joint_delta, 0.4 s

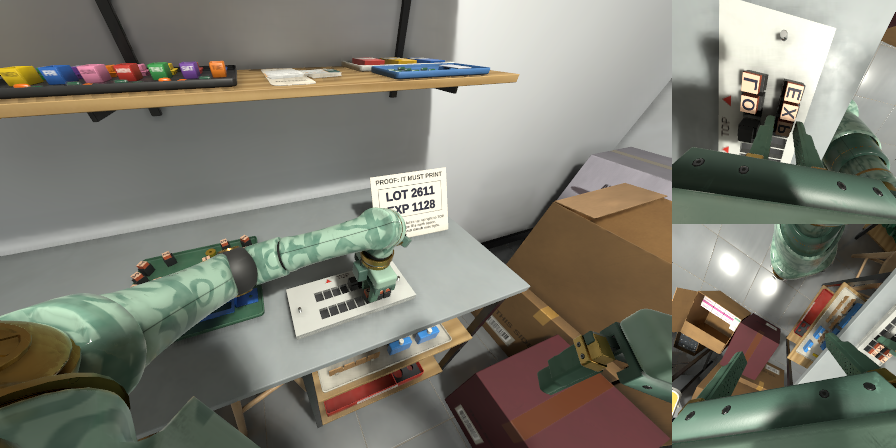R joints 109 55 -80 138 -114 121 -137, 328 -199 1057, -1 0 -100, 0 100 0, 110. L joints 59 20 -58 96 105 -136 -115, 483 100 855, 0 1 -100, -70 -71 0, 27. Torso joints 298. Base. Head 26 40. Camera 158 37 1343, 69 33 -64, 43 -90 0

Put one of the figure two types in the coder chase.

R499500500500499499500500 L510502498505518491513505 B500500500 E499500
